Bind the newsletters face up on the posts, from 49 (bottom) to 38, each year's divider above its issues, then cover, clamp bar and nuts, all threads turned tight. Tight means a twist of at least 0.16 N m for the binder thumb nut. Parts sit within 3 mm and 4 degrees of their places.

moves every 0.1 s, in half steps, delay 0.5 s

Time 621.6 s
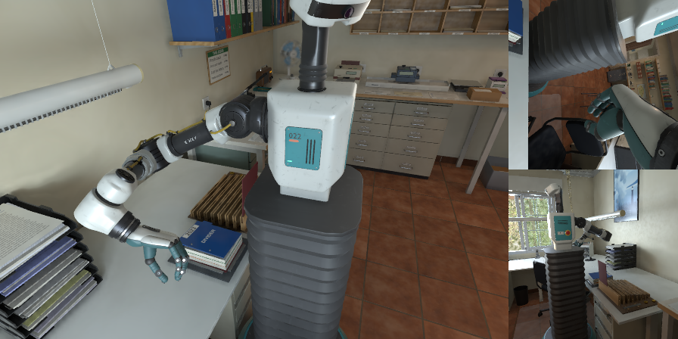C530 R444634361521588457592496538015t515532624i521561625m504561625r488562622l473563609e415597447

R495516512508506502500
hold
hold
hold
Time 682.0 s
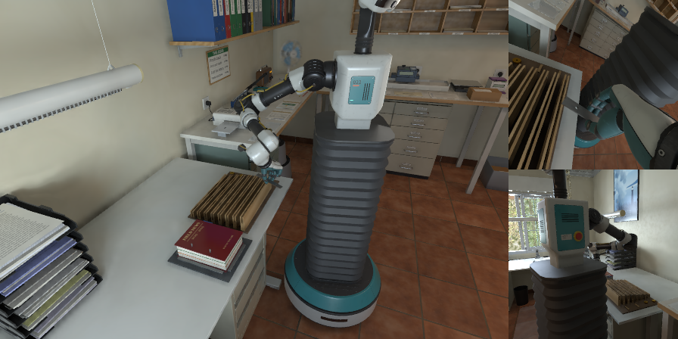C530 R507667515494599508566498575013t515533624i523561626m507561626r491541558l479539554e485600564

R466516446490542518500
R464516442490546518500
R462514443490546518500
R460514444490546515500
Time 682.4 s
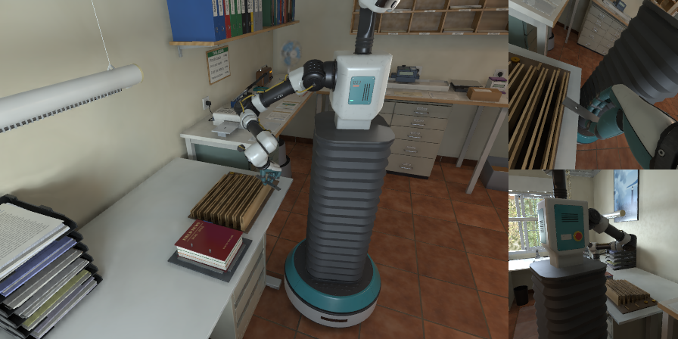C530 R506668512491599508570501571013t515533624i523561626m507561626r491541558l479539554e486601563

R461512446490546515500
R460510447489546513500
R460510447489548513500
R458510448490548511500
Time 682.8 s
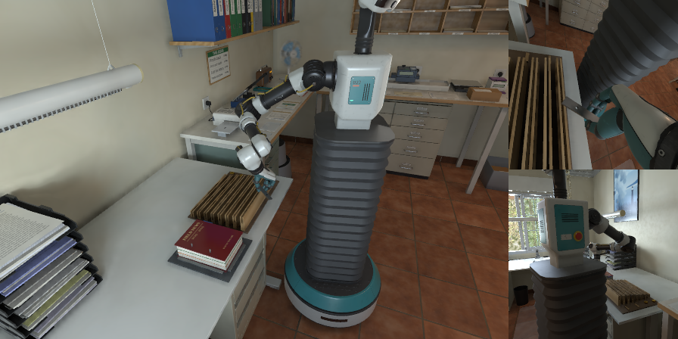C530 R499672502482598505586513549013t515533624i523561626m507561626r491541558l479539554e487604561

R458510448490548511500
R457508451490548511500
R458506453490548511500
R458506453491548508500
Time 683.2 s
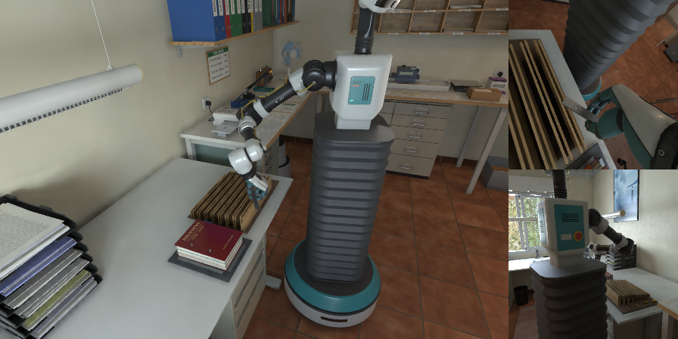C530 R490674492475597506595524519013t515533624i523561626m507561626r491541558l479539554e488607558

R457506451490548506500
R456506454490548506500
R457504455489548504500
R457504458489548504500
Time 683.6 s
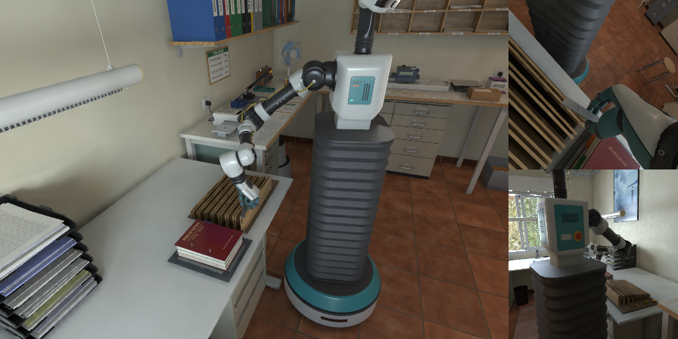C530 R481677482470595509594531486013t515533624i523561626m507561626r491541558l479539554e490611554

R458504457490548503500
R459504459489548502500
R459502459488548500500
R459502459488548500500
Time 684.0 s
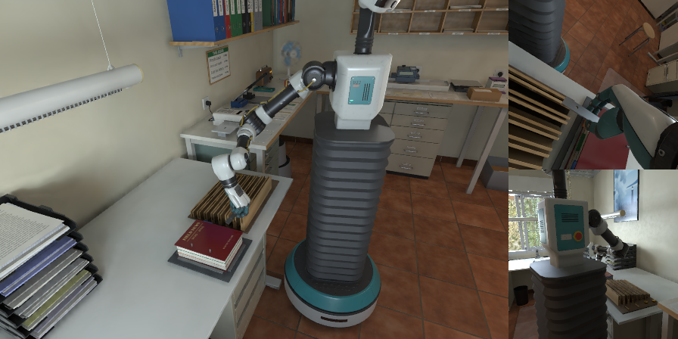C530 R472679473470595513583533454013t515533624i523561626m507561626r491541558l479539554e492614549

R459504459488548500500
R462504460487546498500
R463502461487546498500
R465500460486548496500
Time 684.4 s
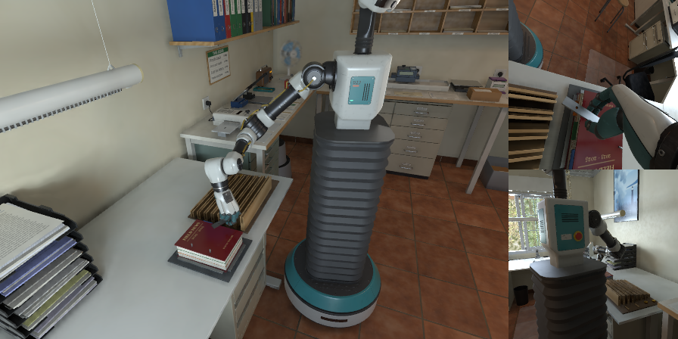C530 R463680465474595517562530427013t515533624i524561626m507561626r491541558l479539554e494616543

R466502462486548496500
R468502461486548496500
R469502460485546495500
R471502459484546493500
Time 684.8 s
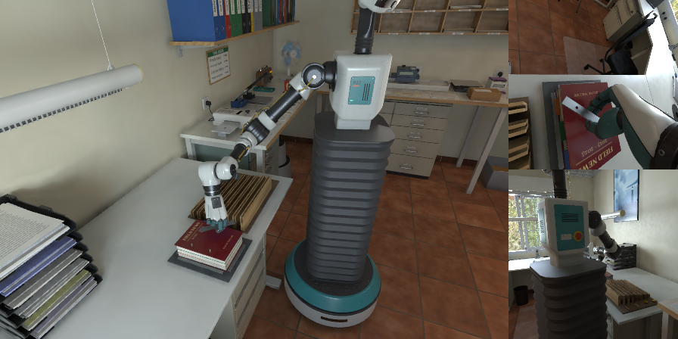C530 R455682457481597517536523409013t515533624i524561626m507561626r491541558l479539554e496618536

R475500461484546493500
R479500464485542495500
R484498470487534494500
R491496477491524496500
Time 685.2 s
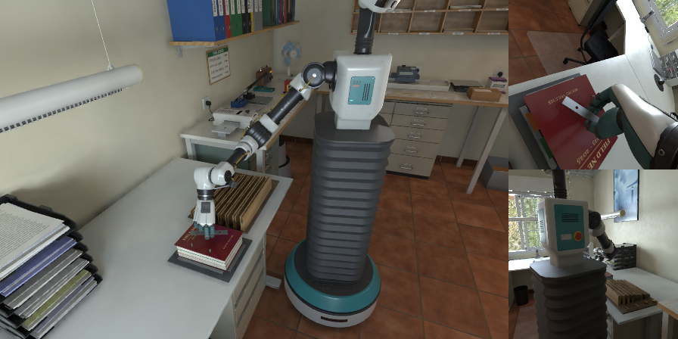C530 R448683449489598513505514401013t515533624i523561626m507561626r491541558l479539554e498619529

R495496484494516497500
R500496493496510500500
R500494500498504501500
hold
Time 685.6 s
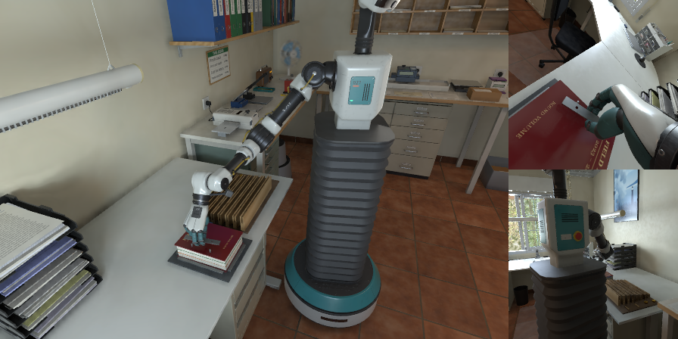C530 R443684441497600505475504403013t515533624i523561626m507561626r491541558l479539554e501619521

hold
hold
hold
hold
